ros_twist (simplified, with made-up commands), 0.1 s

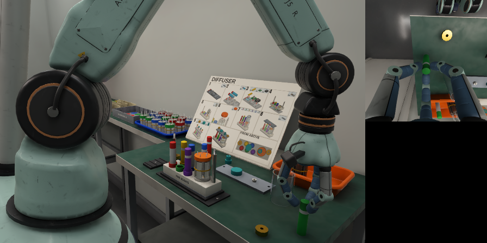R 319 -251 76, 1 0 -100, 50 87 0, 20, tips 0 -17 147, 15 9 147, -16 9 147. Base. Camera -169 -441 360, 63 73 -25, 76 -65 0

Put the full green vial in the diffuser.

twist: {linear: {x: 0.000, y: 0.000, z: 0.000}, angular: {x: 0.00, y: 0.00, z: 0.00}}
gripper: {position: 0.000}
thumb: {thumb_x: 0.000, thumb_y: 0.035, thumb_z: 0.001}
index: {index_x: -0.029, index_y: -0.017, index_z: 0.002}
middle: {middle_x: 0.023, middle_y: -0.012, middle_z: 0.001}
cmd_vel: {linear: {x: 0.000, y: 0.000}, angular: {z: 0.00}}
